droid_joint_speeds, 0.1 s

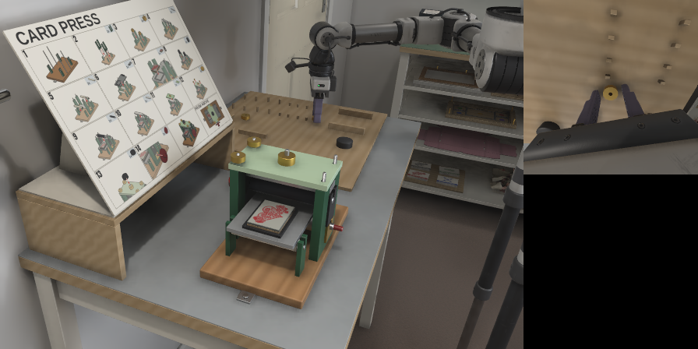R joints 78 89 -94 110 -92 87 13, 672 -186 27, -1 0 -100, 32 -95 0, 39. Torso joints 618. Base. Camera 357 1095 550, 30 -82 -48, -93 -37 4

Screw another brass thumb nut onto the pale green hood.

[0.00, 0.00, -0.01, 0.00, -0.01, -0.01, 0.00, 0.65, 0.000, 0.000, 0.000, 0.00]
